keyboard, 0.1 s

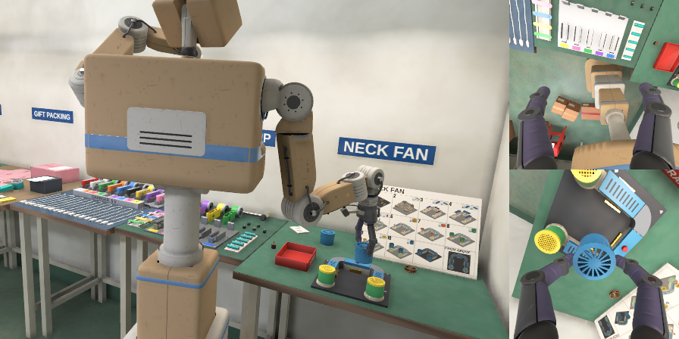R 387 430 1061, 6 100 1, -12 -1 99, 52, tips 0 -34 146, 0 34 146. L -235 99 1321, 0 100 0, 99 0 -16, 126, tips 0 75 146, 0 -74 147. Base. Camera 558, 1 18 98, 100 -7 0

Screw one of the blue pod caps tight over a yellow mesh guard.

R> d4 s22 j1 x15
